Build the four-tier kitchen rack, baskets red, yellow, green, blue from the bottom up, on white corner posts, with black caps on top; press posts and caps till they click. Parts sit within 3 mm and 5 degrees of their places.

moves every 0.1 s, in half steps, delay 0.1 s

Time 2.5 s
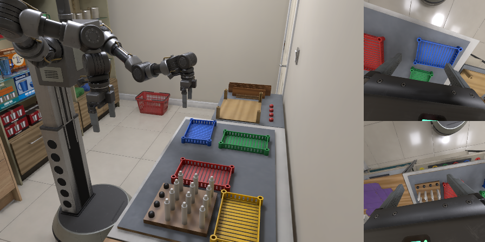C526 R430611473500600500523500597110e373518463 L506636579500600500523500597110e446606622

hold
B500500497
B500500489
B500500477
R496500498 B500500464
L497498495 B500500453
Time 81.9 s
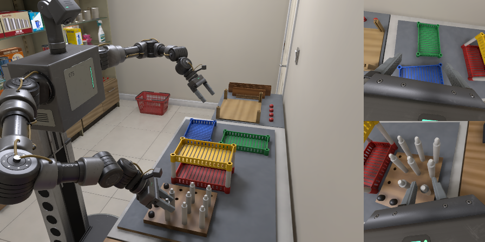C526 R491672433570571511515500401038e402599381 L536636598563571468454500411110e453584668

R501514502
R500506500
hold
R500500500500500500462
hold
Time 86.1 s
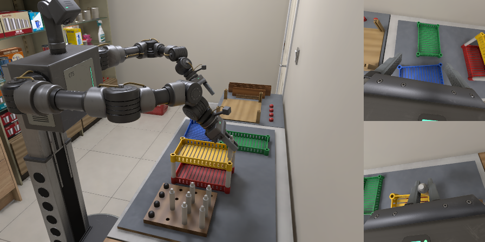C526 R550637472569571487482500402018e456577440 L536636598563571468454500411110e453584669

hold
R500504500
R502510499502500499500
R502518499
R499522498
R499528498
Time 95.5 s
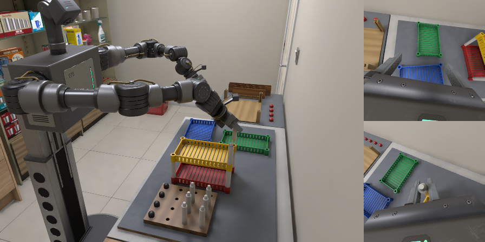C526 R560637508565571528540500408018e460581459 L536636598563571468454500411110e453585668

R500518500
R499524498
R499528498
R500530500
R502532499498500501500
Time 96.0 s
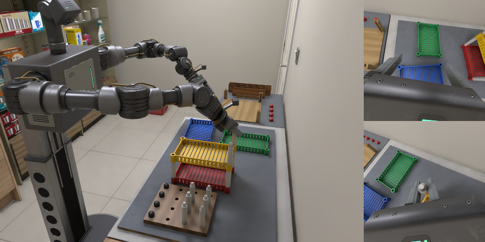C526 R560642508565571528540500408018e460584460 L536636598563571468454500411110e453585669

R503532498
R502538496498500504500
R504546495
R506548494497500507500
hold
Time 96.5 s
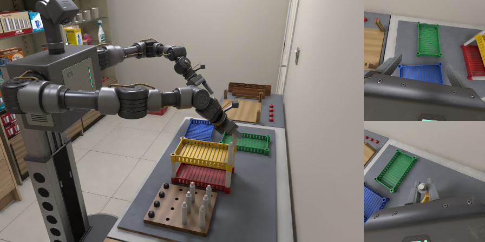C526 R560644508565571528540499408018e460586463 L534635598563570468454500411110e453584669

hold
hold
hold
R503536498498500504500
R503526498
R502514499498500501500
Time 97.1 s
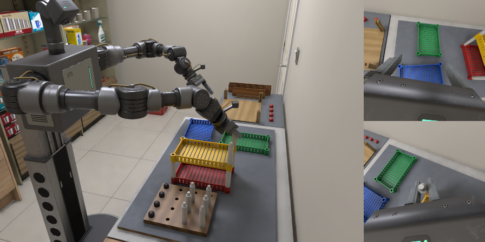C526 R560644508565571528540499408018e460586463 L535636598563570468454500411110e453585669

R502506499500500500520
R502504499
R502502499
R500502500
hold
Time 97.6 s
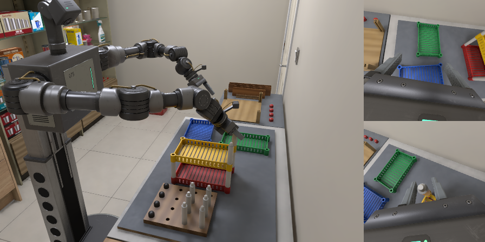C526 R560645508565571528540500408038e460586461 L536636598563571468454500411110e453585668

hold
R499496498
R492490496
R486480493
R470472484
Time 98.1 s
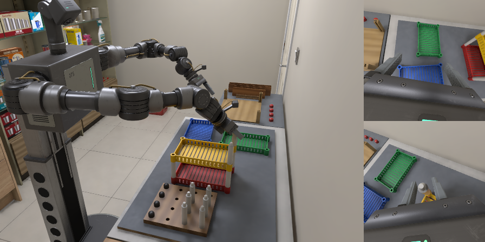C526 R559643508565571527540499408038e460585460 L536636598563571468454500411110e453585669

R458470470500502500500
R444486449500508500500
R437510434500514500500
R430526421500520500500
R427528416500522500500
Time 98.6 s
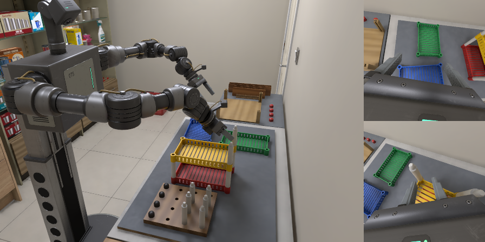C526 R546640497567571523533499406038e457583440 L536636598563571468454500411110e453585669

R426528415501524502500
R423528414501524502500
R423528414500524500500
R424530411500526500500
R424532411501526502500
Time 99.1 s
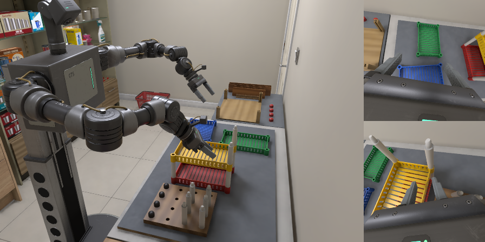C526 R527647475570570508513499401038e447587418 L536636598563571468454500411110e453585669

R427532416501526502500e458510444
R434536424500522500500e458512451
R441540434500520500500
R461538456500514500500
R481530479500508500500
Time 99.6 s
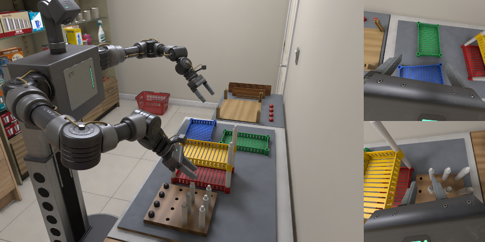C526 R510656455571570495493500400038e435591404 L536636598563571468454500411110e453584669

R496520493
hold
hold
hold
hold
R503508501
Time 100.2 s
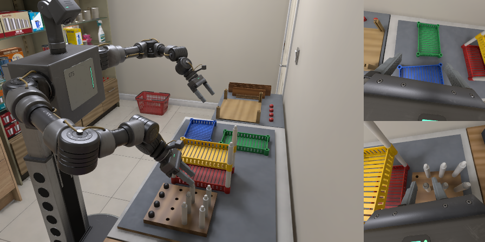C526 R509659454571570493491500400038e433594402 L536636598563571468454500411110e453584669

R507520500
R515538497
R519552497
R518556498
R513554498500500500500
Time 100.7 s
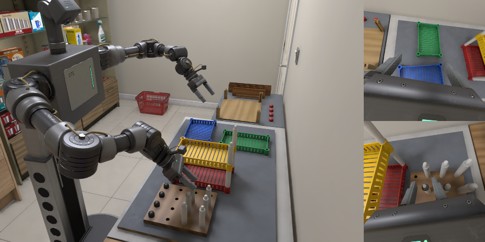C526 R512666453570571493491500400038e433598403 L536636598563571468454500411110e453584668

R506540498
R503528501
R501514502
hold
hold
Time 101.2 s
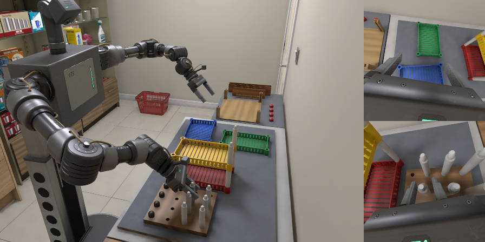C526 R514676453570571493491500400038e433604405 L536636598563571468454500411110e453584668

R499500498500500500462
hold
hold
hold
hold
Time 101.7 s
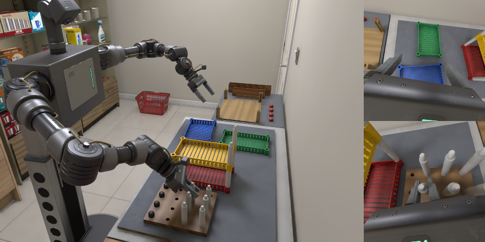C526 R514676453570571493491500400018e433604404 L536636598563571468454500411110e453584668

hold
R500496500
R500486500
R500472500
R500452500
R499436503e511456498
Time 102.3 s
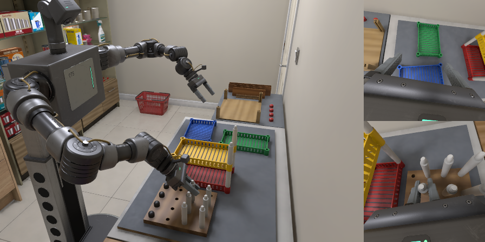C526 R514672453571571493491500400018e433603404 L536636598563571468454500411110e453584668

R499428506
R498424516
R496422537499490503500
R493420558498482501500
R491420576500476500500
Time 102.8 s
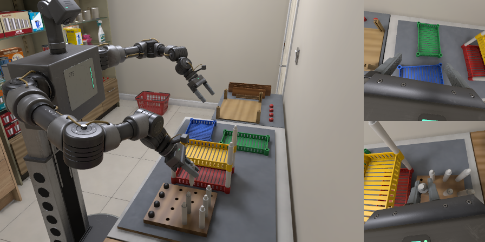C526 R513653458570571496495500400018e436591405 L536636598563571468454500411110e453584668

R490428586500474500500
R490444586500474500500
R490460586500474500500
R488474590501472502500e527480533
R487480595500468500500e525486534
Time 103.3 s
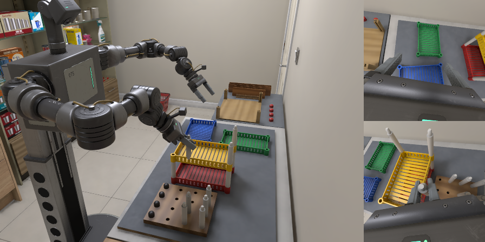C526 R510638480569571512518499402018e443582412 L536636598563571468454500411110e453584668

R485486604500466500500e528494539
R484490612500466500500
R483498615500468500500
R483500615502472499500
R485500604502476499500
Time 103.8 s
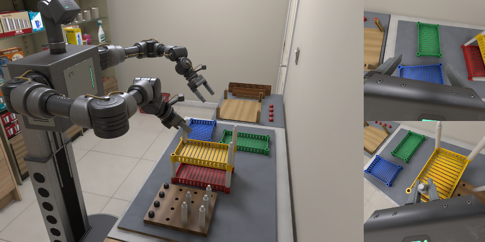C526 R506635508563571531545499411018e450580424 L536636598563571468454500411110e453584668

R486500591501480502500
R491504562501486502500
R493510536500492500500
hold
hold
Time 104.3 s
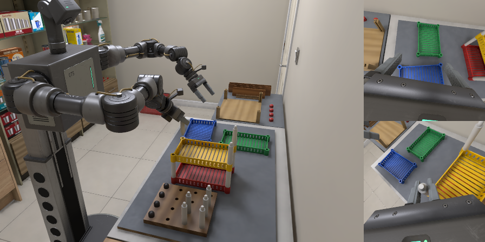C526 R504637525558571539556500417018e455582436 L536636598563571468454500411110e453584668

R499500498
hold
hold
R500504500
R500510500
R500518500501500497500
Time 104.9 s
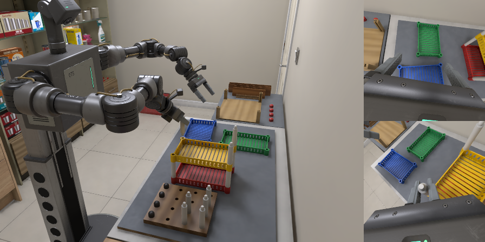C526 R504637525558571539556500417018e455583436 L536636598563571468454500411110e453584668

R500524500
R499528498
R502528499
R502530499499500503500
R503530498
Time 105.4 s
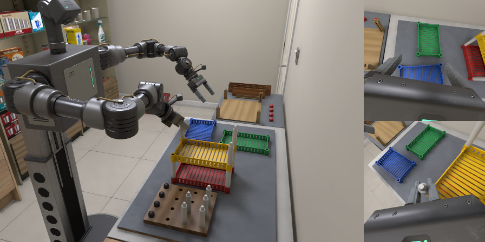C526 R504643525559570540556499417018e455588436 L536636598563571468454500411110e453584669

R502534496498500504500
R504542495
R505542497
R505542497
R505540497496500505500
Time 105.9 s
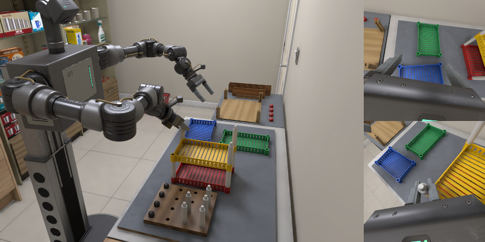C526 R504644525559570540556500417018e455590436 L535636598563570468454500411110e453584669

R504540495
hold
R505534497
R503526498498500504500
R502518499498500501500e501498504
R500508500e502492503
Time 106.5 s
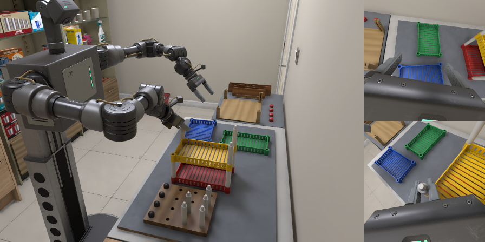C526 R504644525559570540556500417018e455590436 L535636598563570468454500411110e453584669

R500504500498500501520
hold
R500502500
hold
R496492498
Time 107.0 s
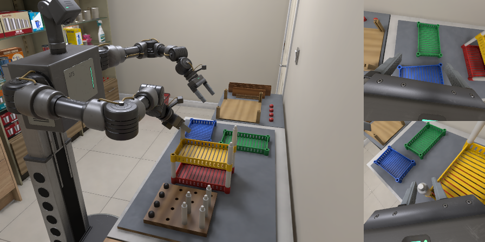C526 R504645525559571539556500417038e455589436 L536636598563571468454500411110e453584669

R488484493
R478472481
R466464467500502500500
R453470447500506500500
R443484422500512500500
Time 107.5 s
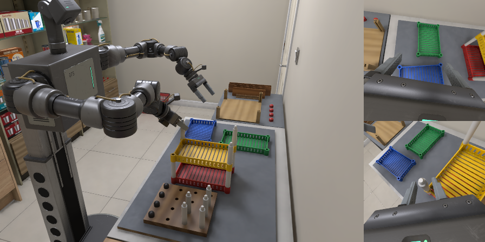C526 R500640522559571539556500417038e454584433 L536636598563571468454500411110e453584669

R440498408500516500500
R441504398500520500500
R452510392500520500500
R470516387499520503500e449496421
R489524382499524503500
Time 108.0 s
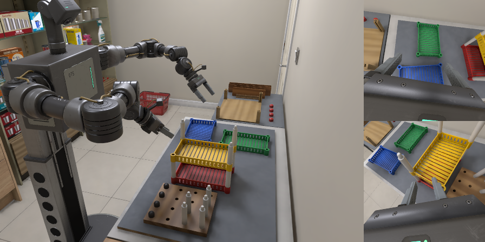C526 R486638499565570531543499410038e446580416 L536636598563571468454500411110e453584669

R502528381500528500500
R513532383500530500500
R523534383500530500500
R530534386500528500500
R535536387500526500500e433528451
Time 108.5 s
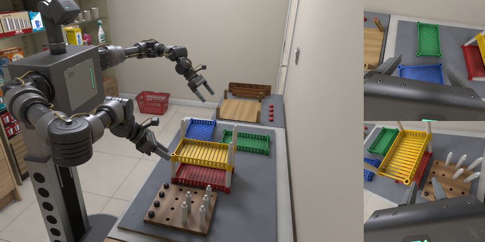C526 R487645469569570515521500402038e430586397 L536636598563571468454500411110e453584669

R537536391500524500500
R537536393500522500500
R536538396500520500500
R535534402500518500500
R529526421500514500500
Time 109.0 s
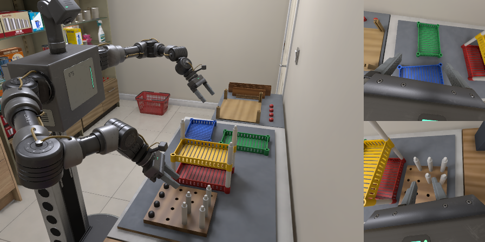C526 R497655441570571500500500400038e415593387 L536636598563571468454500411110e453584669

R519516446499508498500
R510510472499504498500
hold
hold
R500498500
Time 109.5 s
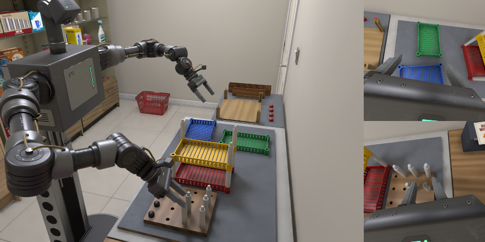C526 R501659428571571495493500400038e410596385 L536636598563571468454500411110e453584669

hold
R500500500
R503508501
R510520501
R516538499
R521554498
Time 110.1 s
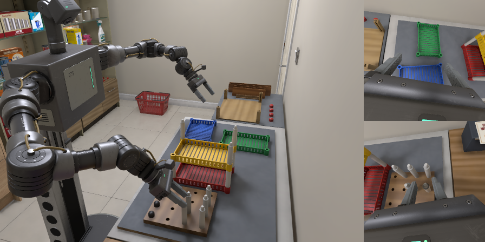C526 R503662428571571495493500400038e411597385 L536636598563571468454500411110e453584668

R519558499e513524513
R513552498e511522512
R507540500500500500500
R503528501
R500514500
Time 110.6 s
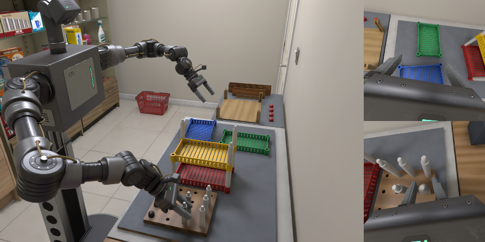C526 R506674428570571495493500400038e413603388 L536636598563571468454500411110e453584668

hold
hold
R500500500500500500462
hold
hold
hold
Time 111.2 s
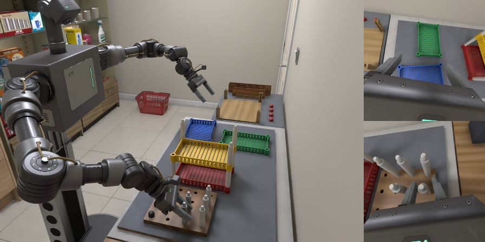C526 R506676428570571495493500400031e413604388 L536636598563571468454500411110e453584668

hold
hold
R500496500
R500486500
R500472500
R500450500
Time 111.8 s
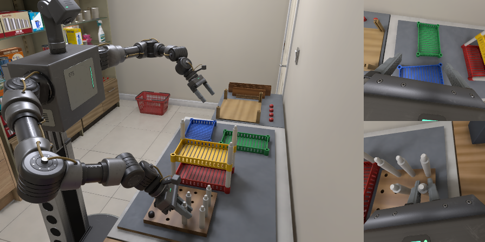C526 R506675428570571495493500400018e413604388 L536636598563571468454500411110e453584669

R500430500
R498418501
R498414508
R496424527500496500500
R493436550500490500500
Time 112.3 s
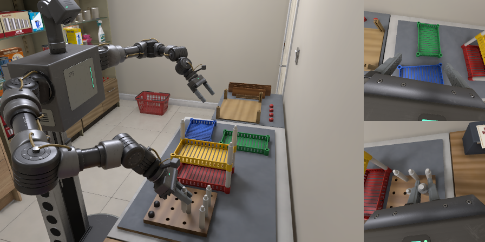C526 R506657428571571495493500400018e413595387 L536636598563571468454500411110e453584668

R487452578500480500500
R485462599500468500500e527474515
R481470612500462500500
R479472615501460502500
R479474615501462502500
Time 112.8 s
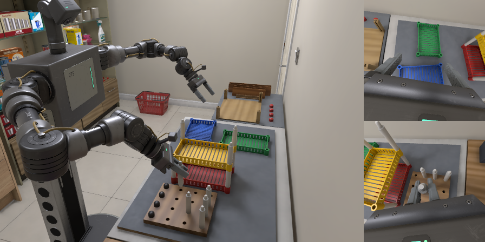C526 R503645448570570509513500401018e420588390 L536636598563571468454500411110e453584668

R479476613500462500500
R479476613500462500500
R478474614500462500500
R481476604500468500500
R482482589500474500500e541484535
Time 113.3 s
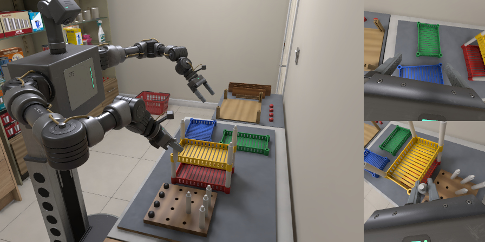C526 R497638478563571532546500411018e430586398 L536636598563571468454500411110e453584668

R487492559500484500500
R492500534500492500500
R496504512
hold
hold
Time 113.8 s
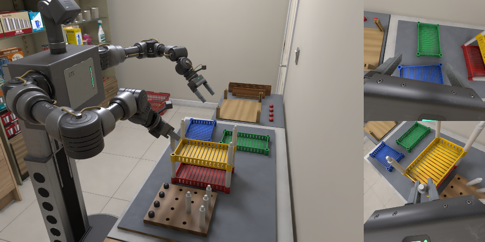C526 R494637492558571540557500418018e437584405 L536636598563571468454500411110e453584668

R500500500
hold
hold
R500504500
R500510500
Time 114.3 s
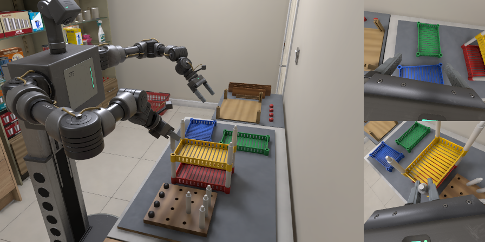C526 R494637492558571540557500418018e437584405 L536636598563571468454500411110e453584668

R500518500
R500524500
R500530500
R499530498
R501528497501500502500
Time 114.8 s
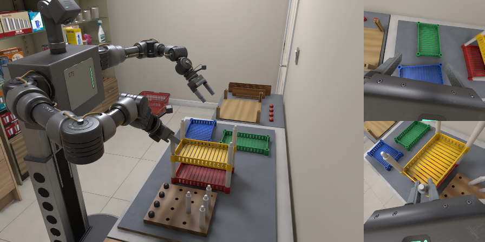C526 R494642492558571540557500418018e436588405 L536636598563571468454500411110e453584669

R502528496
R502532496498500504500
R505540497
R505540497
hold
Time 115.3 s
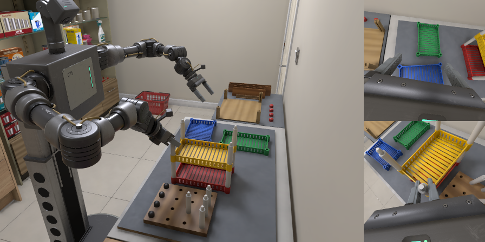C526 R494644492558571540557500418018e436591404 L535636598563570468454500411110e453584668

hold
hold
hold
R503530498 L515510490500500500460
R503522498498498504500 L524520479500498500460
R502512499499498503500 L540534459501496502460
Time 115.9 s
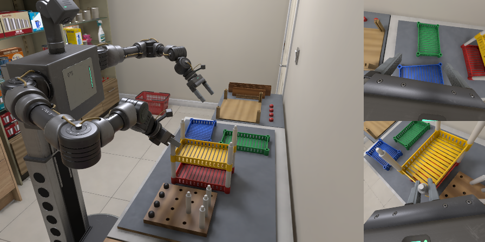C526 R494644492558570540557500418018e436591404 L535636598563570468454500411110e453585668

R502504499498500501520 L552546441501494502500
L561556430500494500460
R499502498 L564558426500492500460
R492490496 L565560425500492500460
R484476491 L565558425499490498465
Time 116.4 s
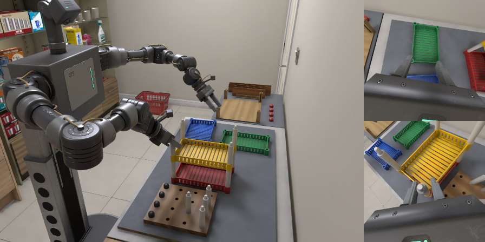C526 R495645491558571540557500418038e436591404 L548648584564571471458500409053e467591654

R478458486 L561560426501490497500
R476442485 L563560424502490499500
R483430485 L564560423500492500500
R493430483e488436489 L564560426500492500500
R501446458500504500500 L560558431500492500500e527528386
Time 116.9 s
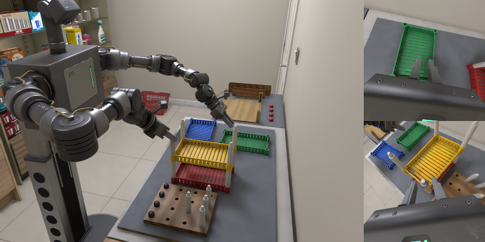C526 R490633488558571540557500418038e434582401 L565664564566571476466500406018e480601629

R503466428500510500500 L554550437501494497500
R501490401500518500500 L540536452501496497500
R501508386500522500500 L524524467
R500516382500524500500 L513508487
R503518385500524500500 L503502498
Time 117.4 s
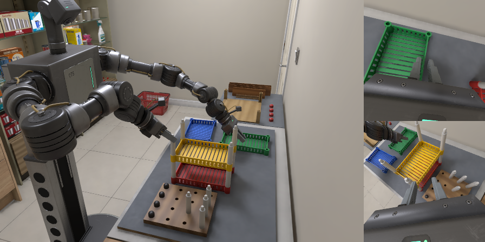C526 R490626469562571533547500412038e421576391 L577675550567571479470500405018e484607604

R503520385500526500500
R503520385500526500500
R501520384500524500500e433508468
R500520382500524500500
R501518384500524500500
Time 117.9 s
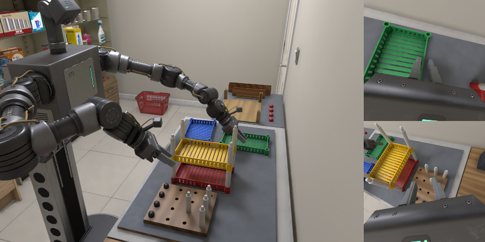C526 R491631439568571519527500404038e403581380 L578675550567571479470500405018e485607603

R501518386500524500500
R503518392499522498500
R500516403499518498500
R499512431500512500500
R499508455500506500500
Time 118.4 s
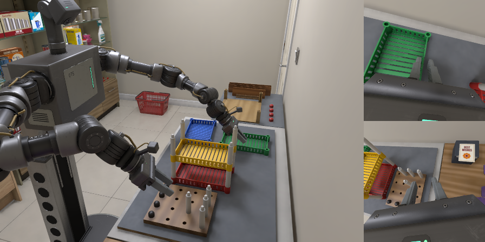C526 R492635411571571506508500400038e389584375 L578675550567571479470500405018e485607603

R501502480
hold
hold
hold
hold
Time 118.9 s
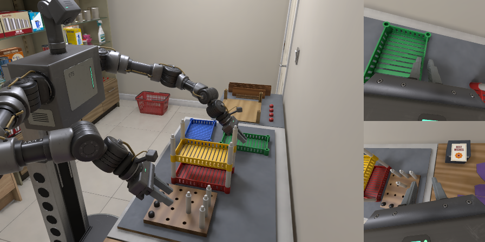C526 R492636405571571504505500400038e387584375 L578675550567571479470500405018e485607603

hold
hold
R499500503
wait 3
L500512500
L500526500
